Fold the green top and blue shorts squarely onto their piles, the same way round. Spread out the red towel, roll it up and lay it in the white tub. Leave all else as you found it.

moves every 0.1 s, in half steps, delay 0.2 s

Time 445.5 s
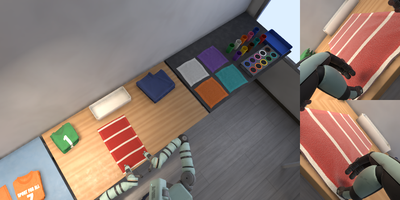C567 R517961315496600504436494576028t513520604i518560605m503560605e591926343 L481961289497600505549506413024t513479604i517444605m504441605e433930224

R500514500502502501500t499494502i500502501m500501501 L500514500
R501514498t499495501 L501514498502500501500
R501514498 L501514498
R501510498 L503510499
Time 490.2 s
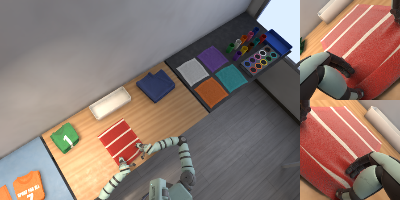C567 R502967332498599486431509572035t513515604i518563605m503563605e590935342 L470966306515599499559490420035t513484605i518437605m504437605e434932227

R495496506t499501500 L495496506
R495496506 L495496506t500499500
R495498506 L495498506
R494498508 L494498508
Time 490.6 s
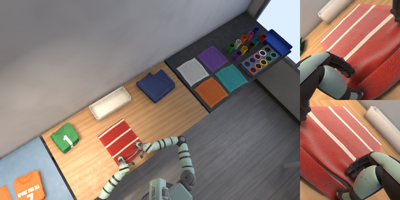C567 R501966334498599486431509572035t513516604i518563605m503563605e589936342 L469966307515599499559490420035t513484605i518437605m504437605e434932227

R494498508t500501500 L494496508
R493496505 L495496506
R493496505 L495496506
R495498506 L495498506
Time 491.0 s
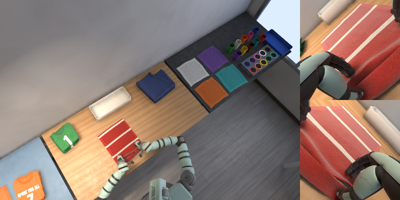C567 R499967336499599486431509572034t512516604i518563605m503563605e588936342 L467966309515599499560490420034t513484605i518437605m504437605e435933228

L496498503
R500496500 L500496500
hold
hold
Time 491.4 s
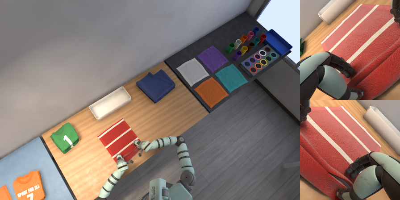C567 R498967338498599486431509572034t512516604i518563605m503563605e587936342 L466967311515599499559490420034t513484605i518437605m504437605e435933229

R503500499504500502500 L501498498502500505500
R503502499506500501500 L499500497503500508500
R503502499506500501500 L500502496503500508500
R502500496508500502500 L500502496504500509500
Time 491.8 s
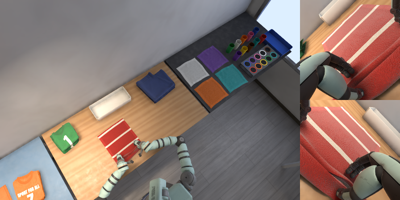C567 R498967338498599487431508572034t512516604i518563605m503563605e587936342 L466967311513599500560492420034t513484605i518437605m504437605e435933229

R504502497509502500500 L502502496504500509500
R503502499508502502500t500499500 L502502496503498508500
hold
hold
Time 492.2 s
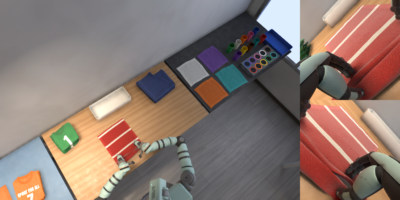C567 R498968338497600493431503573033t513517604i518563605m503563605e587937342 L466967310507600502560498420034t513483604i518437605m504437605e435933229

Lt499501500
hold
R501502498 L500502500t498501500
hold
Lt498501500
R500502500
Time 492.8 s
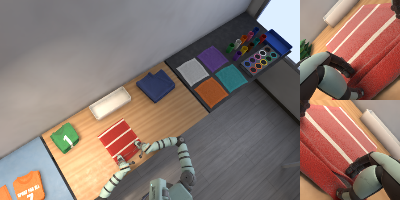C567 R498968338497600494431502573033t513517604i518563605m503563605e587937342 L466968310506600502561499421034t513484604i518437605m504437605e435934229

Rt499498500
R501502498
Rt499498501
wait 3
Rt498498500
Rt498494500i500503500m500503500 Lt498505500i500496500m499497500
R502502496t498487500i500509500m500509500 L502502496t498512500i500491500m499491500
R504502496t498479499i500514500m500514500 L504500493t498520499i500486500m500486500
R505502494t499472497i500517500m500517500 L505500491t498527498i500483500m500483500
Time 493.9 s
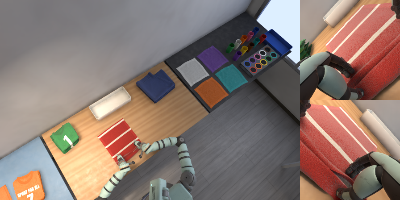C567 R498968338497600494432502573034t513516604i518563605m503563605e587937342 L466968310506600502561498421035t513484604i518436605m504436605e435934229

R506498492t500475495i500515500m500516500 L506500492t499525496
R506498492t501491499i500511499m500514500 L505500494t499518496
R505500494t501503501m500510499 L505500494t500509497
R504502496t501508503i500499500 L505498494t500503499
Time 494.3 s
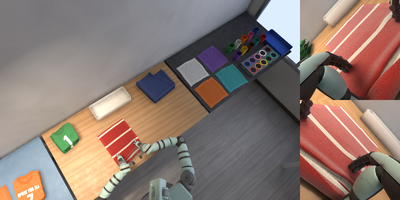C567 R499968337496600494431502573081t512487602i518584606m503583605e588937342 L466968309506600502561498421081t511512603i518417606m503418605e435933228

R505502494 L504498493t501499500
R505502494m500502500 L505500494t501496501
R505502494m500500501 L505500494t500495502
R506502492t500505501m500497501 L505500494t500494502
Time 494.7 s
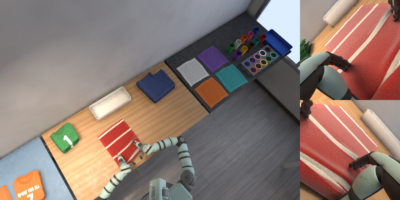C567 R500969336496600495431501573081t512492604i517584606m504590604e589938342 L467968308506600502561499421081t512516601i518417605m503417605e435933228

R506502492t500510502i500498501m500494502 L505500494t501494502
R505502494499500497500t500515502i500494501m500492501 L505500494t501494502
R505502494t500513501i500493501m500492501 L505500494t501494502
R505504494t500508501i500495501 L504500496t501494502
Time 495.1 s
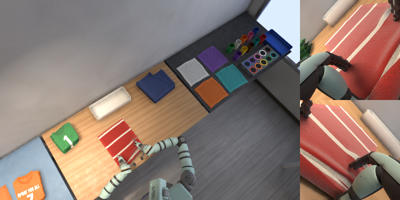C567 R501969335496600495431501573077t513497605i517584606m504589605e590938342 L468968307506600502561498421081t512510603i518417605m503417605e435933228

R505504494t500501500 L504500496
Rt500496499i500499500 Lt501496501
R502502496t500494499i500501500m499498501
Rt500493499
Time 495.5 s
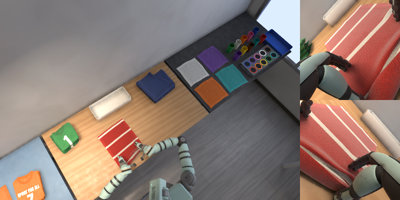C567 R502969334496600496431501573062t513508607i517581607m504585605e590937342 L469968306506600502561498421076t512505605i518417605m503417605e435933227

Ri500501499 Lt502497500
Rt500496499i500502499m500498500
Rt500497499
Rt500497499 Lt502497500
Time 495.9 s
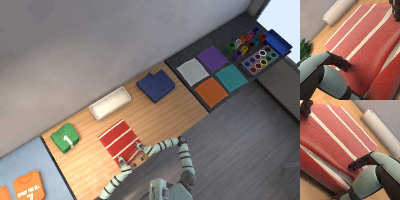C567 R502969334496600495431501573069t513502606i517581606m504585605e590937342 L469968306506600502561498420076t512505605i518417605m503417605e435933227

hold
Rt500499500
hold
R501498498500500500500t500504501i500498501m500496501
R503496499501500503500t501517501i500490502m500492501 Lt502497501
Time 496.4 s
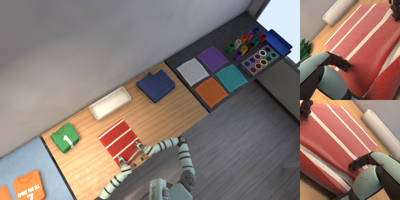C567 R502969334497600495431501573073t513498605i517583606m504586605e590937342 L469968306506600502561498420076t512505604i518417605m503417605e435933227

R504494497503500504500t502531498i500480501m500487500
R504490497503500504500t502537494i500475500m500486500
R502486496503500504500t502530490i500478496m500486498 Lt502496502
R502486496504500506500t503530484i500472489m500475495
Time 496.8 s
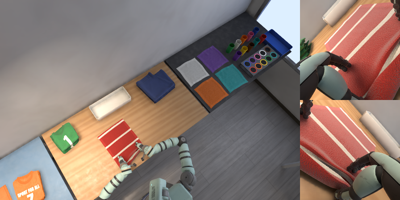C567 R502968334494600497431498573040t514519605i517569608m504576605e591937342 L469968306506600502561498420077t512506604i518417605m503417605e434933227

R504488497505502507500t501514493i500482493m500480497
R504488497506502505500t499503499i500490496m500490499 L503502499
R503486495504500504500t498499501i499493498m500497500 Lt503497500
R506490492503500504500t497496502i499495499m500498500
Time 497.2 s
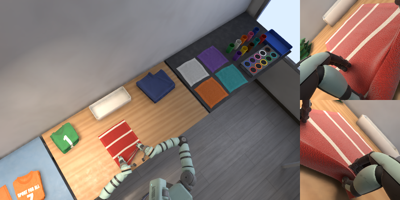C567 R502966333490599500432493573006t516538599i518556605m504556604e592937342 L469968306506600502561498420076t512505605i518417605m503417605e434933227

R507494490503500504500t497496502i500496499m500499500
R508496488503500504500t498496502i500498500
R510496489503500504500t499497502m500499501
R510496489504500502500t499497501i500499500
